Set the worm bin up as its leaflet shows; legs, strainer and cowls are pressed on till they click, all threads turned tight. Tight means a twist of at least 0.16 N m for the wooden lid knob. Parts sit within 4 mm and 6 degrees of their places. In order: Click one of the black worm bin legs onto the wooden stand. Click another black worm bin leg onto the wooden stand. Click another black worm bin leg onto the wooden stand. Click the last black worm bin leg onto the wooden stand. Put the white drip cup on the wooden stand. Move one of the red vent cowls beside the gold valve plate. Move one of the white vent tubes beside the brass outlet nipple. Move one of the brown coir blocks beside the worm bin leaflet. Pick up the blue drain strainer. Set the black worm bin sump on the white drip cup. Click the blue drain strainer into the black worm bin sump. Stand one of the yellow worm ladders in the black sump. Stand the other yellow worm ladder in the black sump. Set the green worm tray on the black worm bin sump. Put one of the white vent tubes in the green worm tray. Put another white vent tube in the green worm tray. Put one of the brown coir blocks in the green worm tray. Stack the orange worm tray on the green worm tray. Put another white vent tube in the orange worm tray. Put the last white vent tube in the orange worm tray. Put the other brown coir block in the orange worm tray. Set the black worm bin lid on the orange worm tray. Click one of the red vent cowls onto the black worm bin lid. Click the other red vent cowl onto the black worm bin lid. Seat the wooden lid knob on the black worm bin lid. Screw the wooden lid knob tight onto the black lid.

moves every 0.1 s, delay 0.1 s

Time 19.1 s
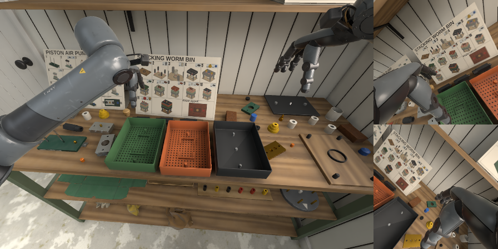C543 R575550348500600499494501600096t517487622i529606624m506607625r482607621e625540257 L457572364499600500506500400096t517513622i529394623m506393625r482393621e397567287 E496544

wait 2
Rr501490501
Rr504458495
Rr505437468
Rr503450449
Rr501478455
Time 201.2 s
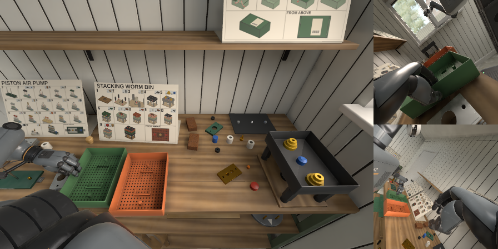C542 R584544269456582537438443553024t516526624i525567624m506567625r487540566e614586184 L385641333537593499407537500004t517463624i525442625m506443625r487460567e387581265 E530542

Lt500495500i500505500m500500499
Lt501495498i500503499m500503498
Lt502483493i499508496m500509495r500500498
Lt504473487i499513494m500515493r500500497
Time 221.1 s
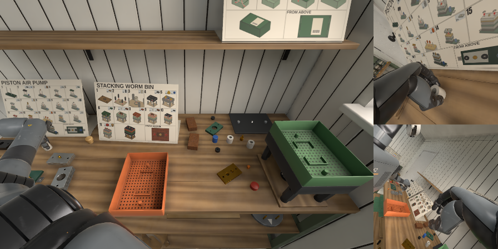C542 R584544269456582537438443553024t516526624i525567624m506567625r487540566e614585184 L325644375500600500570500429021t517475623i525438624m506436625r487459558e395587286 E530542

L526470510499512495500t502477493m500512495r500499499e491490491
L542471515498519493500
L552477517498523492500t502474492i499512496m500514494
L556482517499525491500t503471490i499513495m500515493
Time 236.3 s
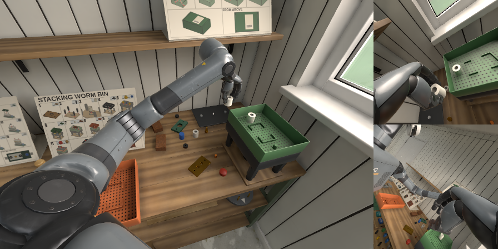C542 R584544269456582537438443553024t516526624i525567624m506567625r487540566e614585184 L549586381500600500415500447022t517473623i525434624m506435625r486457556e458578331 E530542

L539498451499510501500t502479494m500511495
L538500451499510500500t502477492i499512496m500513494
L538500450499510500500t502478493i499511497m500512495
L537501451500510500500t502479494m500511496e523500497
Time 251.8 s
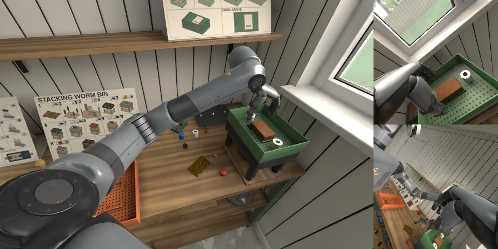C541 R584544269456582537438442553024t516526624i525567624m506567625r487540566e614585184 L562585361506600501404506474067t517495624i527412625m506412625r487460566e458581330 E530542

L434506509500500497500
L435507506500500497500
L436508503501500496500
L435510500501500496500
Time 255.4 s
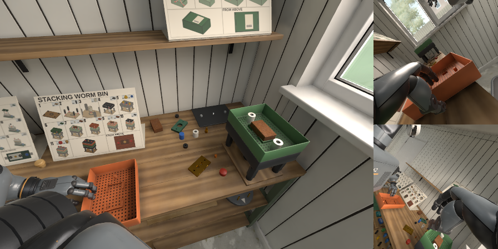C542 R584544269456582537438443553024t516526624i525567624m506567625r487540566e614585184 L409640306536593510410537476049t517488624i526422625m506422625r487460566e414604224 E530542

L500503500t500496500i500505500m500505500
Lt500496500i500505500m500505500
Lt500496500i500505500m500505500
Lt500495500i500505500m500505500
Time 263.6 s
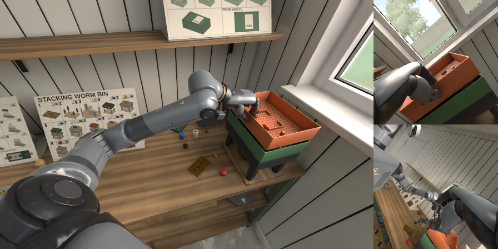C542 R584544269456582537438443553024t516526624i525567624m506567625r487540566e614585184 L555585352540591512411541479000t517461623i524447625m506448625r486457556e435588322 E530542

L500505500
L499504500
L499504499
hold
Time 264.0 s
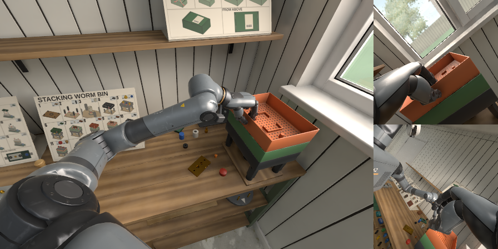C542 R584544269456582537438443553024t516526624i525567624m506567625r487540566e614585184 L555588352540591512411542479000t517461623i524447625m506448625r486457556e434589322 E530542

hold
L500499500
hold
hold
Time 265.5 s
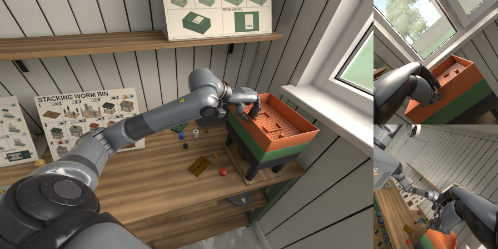C542 R584544269456582537438443553024t516526624i525567624m506567625r487540566e614585184 L555579352540591512411542479008t517467623i524442624m506443625r486457557e436586324 E530542

L499462500t500516500i502484500m500483500r500501505
L499466500t500517500i502483500m500483500r500501505
L500473500t500510500i501488500m500488500r500501505
L500481500r500501504
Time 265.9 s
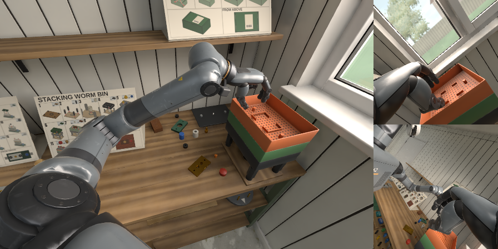C542 R584544269456582537438443553024t516526624i525567624m506567625r487540566e614585184 L555564352540591512411542479048t517486623i526421625m506421625r487459565e439579329 E530542

L500490500r500501503
hold
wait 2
B500500499
B500500492
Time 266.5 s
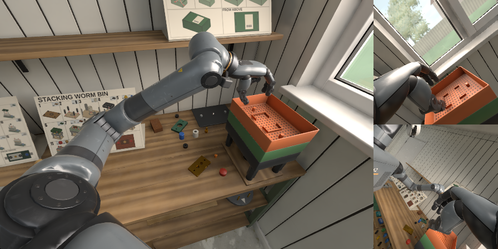C542 R584544269456582537438443553024t516526624i525567624m506567625r487540566e614585184 L555562352540591512411542479050t517487623i527420625m506420625r487460567e440577329 E530542

B500500479
L501500499 B500500464
R502500498 B500500450
B500500439
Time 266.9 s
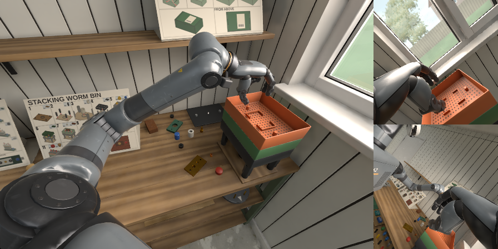C542 R584544269456582537437443553024t516526624i525567624m506567625r487540566e614585181 L555562352540591512412542479050t517487623i527420625m506420625r487460567e443578330 E530542

R501500498 L502500498 B500500432
B500500428
B500500426
B500500427
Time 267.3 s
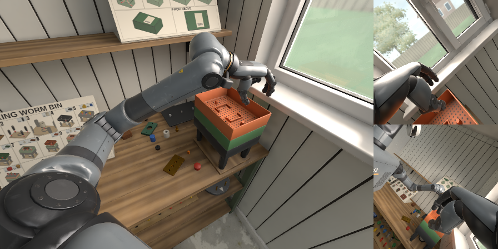C542 R584544268456582537438443553024t516526624i525567624m506567625r487540566e613585180 L555562352540591512411542479050t517487623i527420625m506420625r487460567e444578331 E530542

B500500433
B500500440
L499499500 B500500452
B500500464
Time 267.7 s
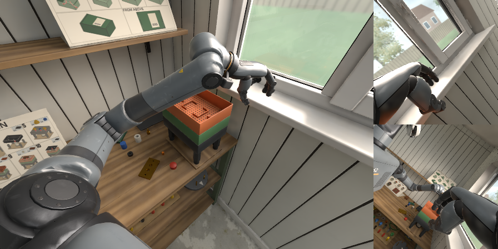C541 R584544268456582537438443553024t516526624i525567624m506567625r487540566e613586182 L555562352540591512411541479050t517487623i527420625m506420625r487460567e442578330 E530542

L498500501 B500500479
L498500501
R499500502 L497500501
L498500501
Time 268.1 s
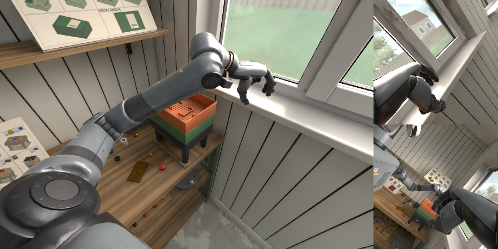C541 R584544268456582537438443553024t516526624i525567624m506567625r487540566e614585184 L555562352540591512411541479050t517487623i527420625m506420625r487460567e440578329 E530542

hold
hold
hold
L496487498
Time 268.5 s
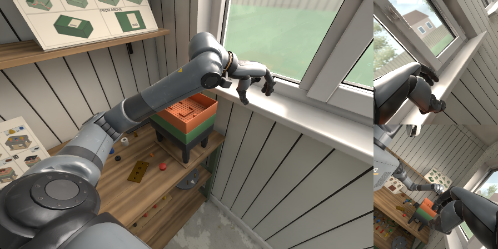C542 R584544269456582537438443553024t516526624i525567624m506567625r487540566e614585184 L555562352540591512411542479050t517487623i527420625m506420625r487460567e440578329 E530542

L488476495500500501500
L471477488499500503500
L455486482498500504500
L447497479498500505500
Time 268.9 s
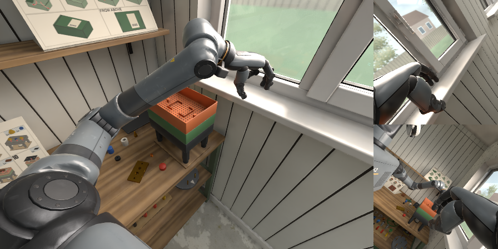C542 R584544269456582537438443553024t516526624i525567624m506567625r487540566e614585184 L546554349538592511410539479050t517487623i527420625m506420625r487460567e432573328 E530542

L444506480498500505500
L444512483498500506500
L445516486498500506500e464517469
L446519490498500506500e470524466
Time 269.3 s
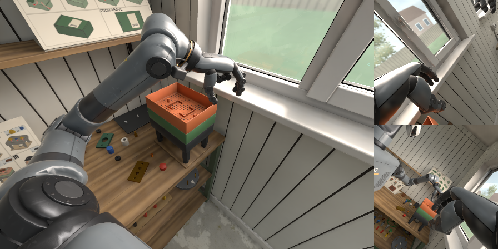C542 R584544269456582537438443553024t516526624i525567624m506567625r487540566e614585184 L523557341531595510408533478050t517487623i527420625m506420625r487460567e415578317 E530542

L446522494498500506500e476527464
L446524498498500506500e477523462
L446527502498500506500e473514458
L447528507498500506500e477512459
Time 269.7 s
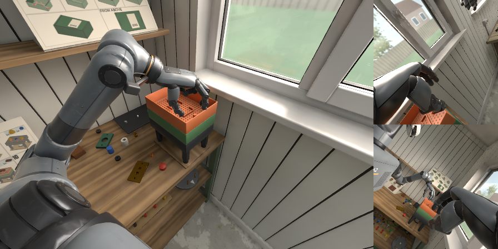C542 R584544269456582537438443553024t516526624i525567624m506567625r487540566e614585184 L499566339525597508406526477050t517487623i527420625m506420625r487460567e404588300 E530542

L448530511498500506500
L451531515498500505500
L452533518498500505500
L454534520498500505500
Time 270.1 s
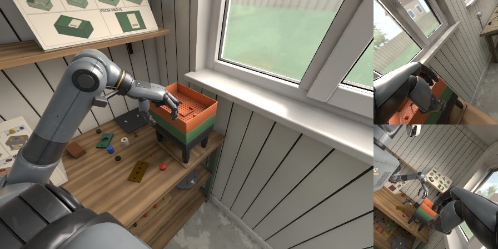C541 R584544269456582537438443553024t516526624i525567624m506567625r487540566e614585184 L477579344518598505405519476050t517487623i527420625m506420625r487460567e400595285 E530542

L455534522499499505500
L456534524499499505500
L458535525499500505500
L460535527499500505500
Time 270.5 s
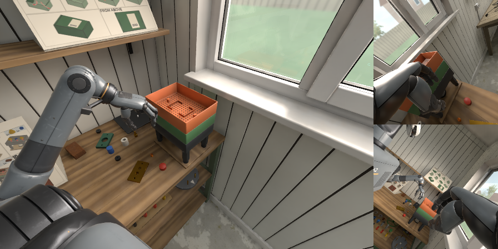C541 R584544269456582537438443553024t516526624i525567624m506567625r487540566e614585184 L458594353512599503404512476050t517487623i527420625m506420625r487460567e399597280 E530542

L461536528499500504500
L462536528499500504500
L463536528499499504500
L463537528499499504500
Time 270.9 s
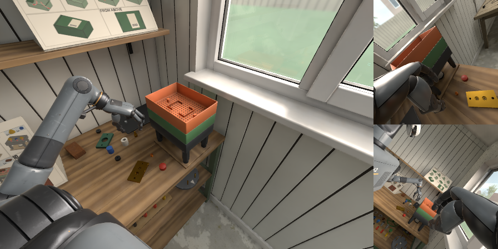C542 R584544269456582537438443553024t516526624i525567624m506567625r487540566e614585184 L440610365506600501403507475050t517487623i527420625m506420625r487460567e399595282 E530542

L465536528500500504500
L469535526500500503500
L474533523500500503500
L481528517
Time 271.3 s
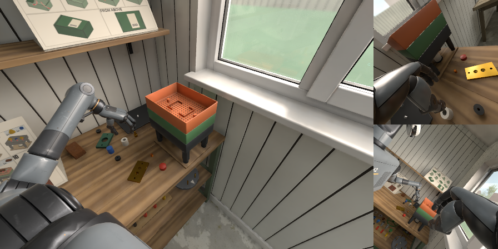C542 R584544269456582537438443553024t516526624i525567624m506567625r487540566e614585184 L426625377502600500403502475050t517487623i527420625m506420625r487460567e401594289 E530542

L488520510501500502500
L494510505
hold
L501500500
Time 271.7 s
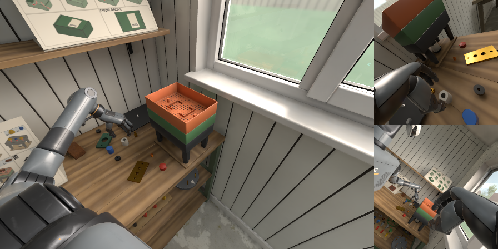C542 R584544269456582537438443553024t516526624i525567624m506567625r487540566e614585184 L421633381500600500403500475050t517487623i527420625m506420625r487460567e402594291 E530542

hold
hold
hold
L500513500499499500500t500494500i500505500m500505500
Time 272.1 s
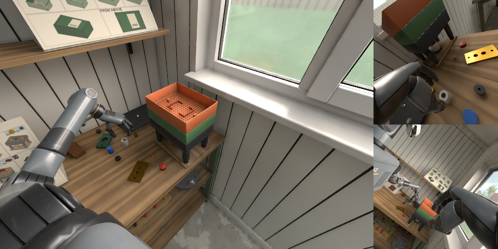C542 R584544269456582537438443553024t516526624i525567624m506567625r487540566e614585184 L421633381500600500403500475050t517487623i527420625m506420625r487460567e402594291 E530542

L500526501
L500527501i500505500m500506500
L500521501t500496500i499505500m500506500
L500515500t500497500i499505500m500506500
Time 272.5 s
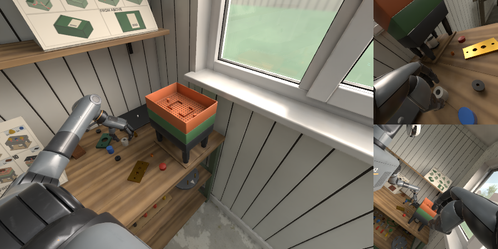C542 R584544269456582537438443553024t516526624i525567624m506567625r487540566e614585184 L421643381500600499403500474037t517481623i526426625m506427625r487460567e405596291 E530542

L500508500t500497500i499506500m500506500
Lt500496500i499506500m500506500
Lt500496500i499506500m500506500
L500500500t500496500i499506500m500506500
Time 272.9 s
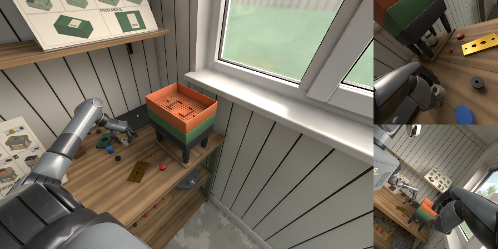C542 R584544269456582537438443553024t516526624i525567624m506567625r487540566e614585184 L421645381500600500403500474026t517477624i525434625m506434625r487460567e405597291 E530542

Lt500501500i499506500m500501500
Lt501489497i500505498m500505497r500500499
Lt502476493i499509496m500510495r500500497
Lt502474492i499509496m500510495
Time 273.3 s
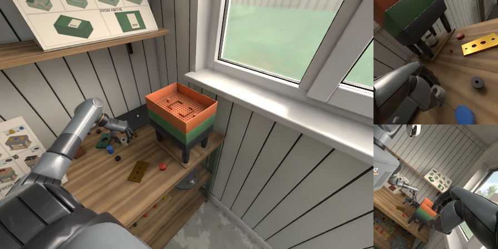C542 R584544269456582537438443553024t516526624i525567624m506567625r487540566e614585184 L421645381500600500403500474023t517476623i525437624m506436624r487460565e405597291 E530542

Lt502478494m500510496r500500497
L500498499i499510497m500511496r500500497
L502487497499501499500r500500497
L504474493498501499500r500500497
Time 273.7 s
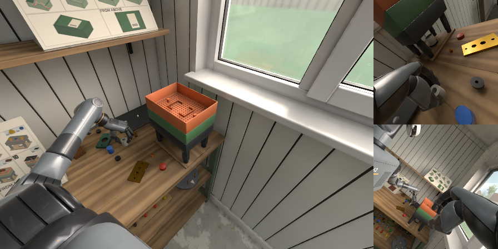C542 R584544269456582537438443553024t516526624i525567624m506567625r487540566e614585184 L421643381500600499403500475022t517475623i525437624m506436624r487460562e405596291 E530542

L511466481495502498500
L520465470493503496500t502477494i499511497r500499497
L528471465495502496500t503474492i499512496m500513495
L535477465498499496500t503472490i499514495m500515493r500499498
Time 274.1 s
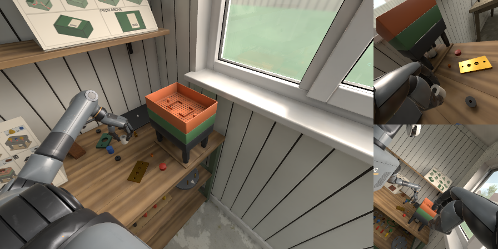C542 R584544269456582537438443553024t516526624i525567624m506567625r487540566e614585184 L429629370504600492403502478022t517474623i525436624m506436625r487459558e401596284 E530542

L538474470502496496500t504471489i499515495m500516493r500499499
L536467477505495497500r500499499
L531457486505494498500r500499499
L527450493504494498500
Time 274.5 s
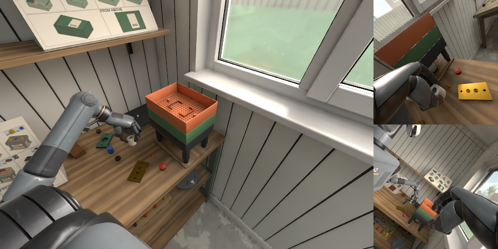C541 R584544269456582537438443553024t516526624i525567624m506567625r487540566e614585184 L444615360508600499404507471021t517474623i525436625m506436625r486458557e400599275 E530542

L524446499503495498500
L522445502502495499500
L521445504500495500500e496479528
L521445507499496500500e496473533
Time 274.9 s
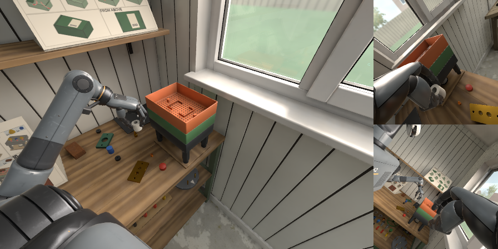C542 R584544269456582537438443553024t516526624i525567624m506567625r487540566e614585184 L455591360509600503407509464021t517474623i525436625m506436625r486457556e398593284 E530542

L523448512498496501500
L525453519497495502500
L529469530497495503500
L531486539498495503500
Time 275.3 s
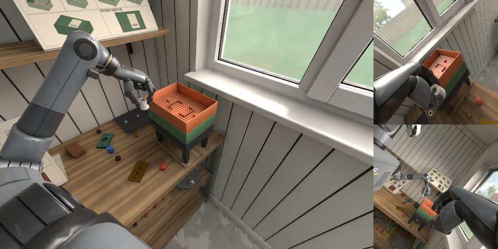C541 R584544269456582537438443553024t516526624i525567624m506567625r487540566e614585184 L466572368505600499409504458021t517474623i525436625m506436625r486457556e399577301 E530542

L528500543499495502500
L524509543501495502500
L521515540502496502500
L519518535503497501500
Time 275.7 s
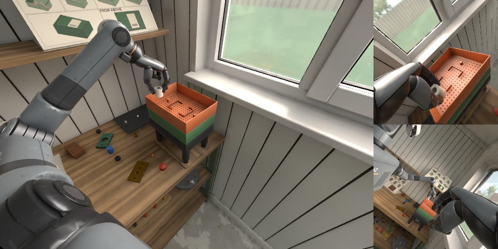C542 R584544269456582537438443553024t516526624i525567624m506567625r487540566e614585184 L476574386501600498413500451021t517474623i525436625m506436625r486457556e407567313 E530542

L515520525502498500500
L510519516502499500500
L505513508
hold
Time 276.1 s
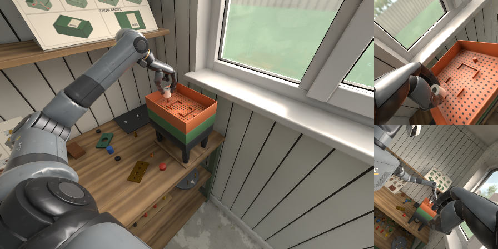C542 R584544269456582537438443553024t516526624i525567624m506567625r487540566e614585184 L481581394501600500414501449021t517474623i525436625m506436625r486457556e411569317 E530542

hold
L500501500
hold
L500503500
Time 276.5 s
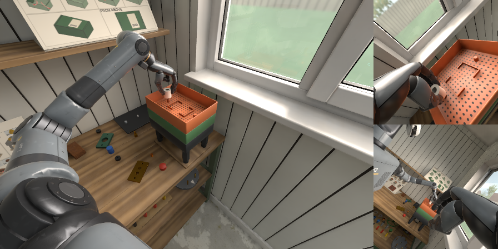C542 R584544269456582537438443553024t516526624i525567624m506567625r487540566e614585184 L481582394501600500414501450021t517474623i525436625m506436625r486457556e411569317 E530542

L500505500501499499500
L500506500
L500505500
L500505500
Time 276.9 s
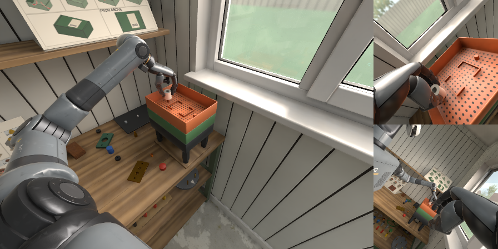C542 R584544269456582537438443553024t516526624i525567624m506567625r487540566e614585184 L481584394502600501414502449021t517474623i525436625m506436625r486457556e411570316 E530542

L500506500
L500506500
L500505500
L500505500
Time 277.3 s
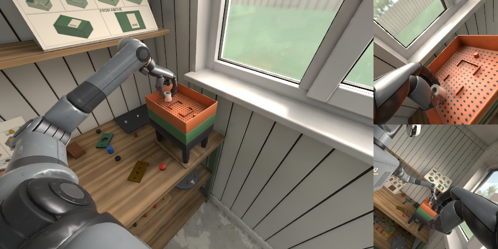C542 R584544269456582537438443553024t516526624i525567624m506567625r487540566e614585184 L481587394502600501414502449021t517474623i525436625m506436625r486457556e410571316 E530542

L500506500
L500506500
L500506500
L500505500
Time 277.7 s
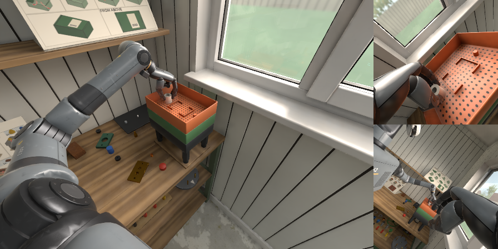C542 R584544269456582537438443553024t516526624i525567624m506567625r487540566e614585184 L481589394502600501414502449021t517474623i525436624m506436625r486457556e410572315 E530542

L500500500
hold
hold
hold
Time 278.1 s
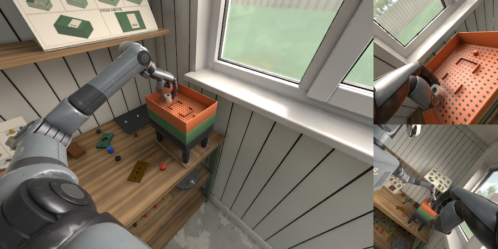C541 R584544269456582537438443553024t516526624i525567624m506567625r487540566e614585184 L481589394502600501414502449021t517474623i525436625m506436625r486457556e410572315 E530542

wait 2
L500499500t502477493i499512496m500513495
Lt501491498i500505499m500505498
Lt500501500i500499500m500499500
Lt500501500
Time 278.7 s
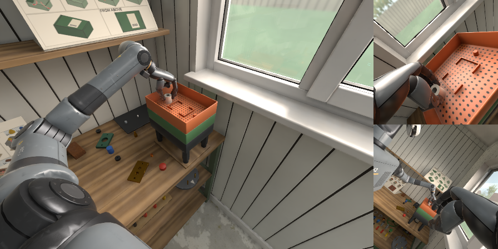C542 R584544269456582537438443553024t516526624i525567624m506567625r487540566e614585184 L481588394502600501414502449024t517475623i525436625m506435625r486457556e410572315 E530542

Lt500501500i500498500m500498500
L500497499t500501500i500498500m500498500
L500487494500501501500t500504500i501494500m500494500r500500501
L501474488501502502500t500509500i501489500m500489500r500501505
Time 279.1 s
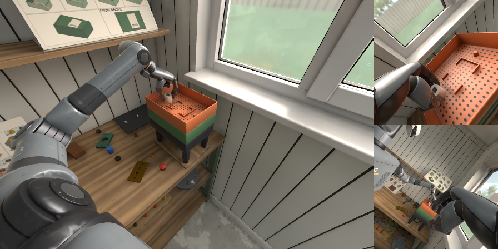C542 R584544269456582537438443553024t516526624i525567624m506567625r487540566e614585184 L481586393501600501414502449029t517478623i525432625m506431625r486457557e410571315 E530542

L501462478501502503500i501489500m500490500r500503506
L499455471501499504500r500502507
L487461480500488504500r500501505
L475473496500477502500r500500504
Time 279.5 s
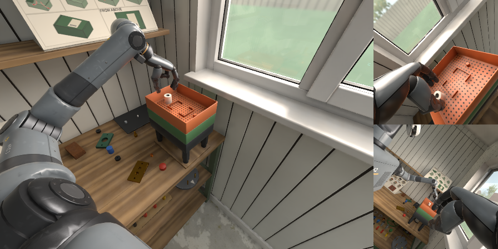C541 R584544269456582537438443553024t516526624i525567624m506567625r487540566e614585184 L477568384496600503420498440048t517486623i526421625m506421625r487460565e406564314 E530542

L464494514503473502500
L458513526507474503500
L458529528510479504500
L460538525512483504500
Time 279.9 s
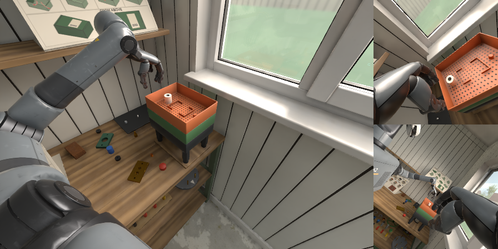C542 R584544269456582537438443553024t516526624i525567624m506567625r487540566e614585184 L462572393491599509443502418048t517486623i526421625m506421625r487460567e400564307 E530542

L464543520511488503500
L468547517510491501500
L473552517508495498500
L478556518504498495500
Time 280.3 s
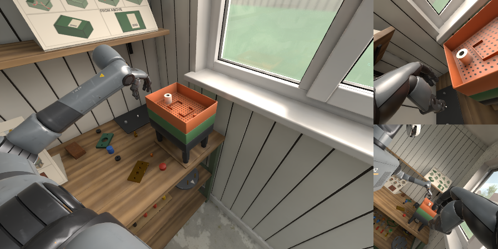C541 R584544269456582537438443553024t516526624i525567624m506567625r487540566e614585184 L448592402488597522455514412048t517486623i526421625m506421625r487460567e397576298 E530542

L487556521499502492500
L496552523495506489500
L504544525491507487500
L510535525488507486500
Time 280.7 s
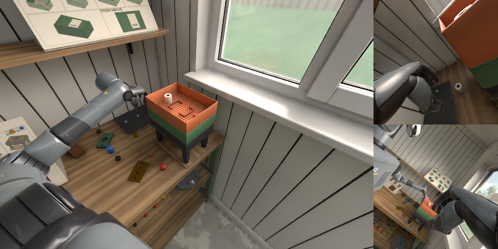C542 R584544269456582537438443553024t516526624i525567624m506567625r487540566e614585184 L446614411504599514452515414048t517486623i526421625m506421625r487460567e402584300 E530542

L515527523488507487500
L520523520488507490500
L526519514488508494500
L530517506489509498500
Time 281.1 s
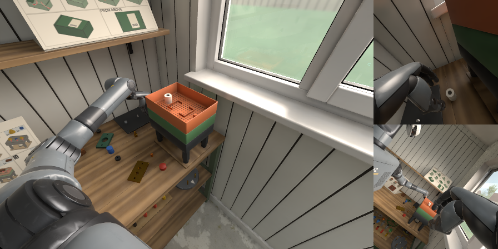C542 R584544269456582537438443553024t516526624i525567624m506567625r487540566e614585184 L456626419520598491443505418048t517486623i526421625m506421625r487460567e417584315 E530542

L523518501493507500500
L512519499497504502500
L504512498
L500504499
